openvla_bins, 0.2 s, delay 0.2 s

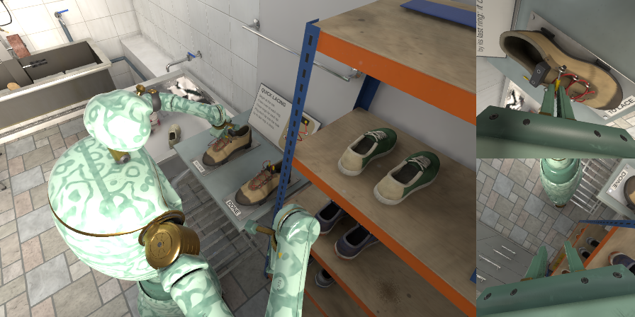R 88 274 674, -15 65 75, 14 -74 66, 34. L -70 -118 1257, 12 33 94, -54 81 -22, 7. Base. Camera 974, -2 -67 -74

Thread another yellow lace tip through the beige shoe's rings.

128 128 128 128 128 128 79 131 130 129 128 136 133 0 128 128 128
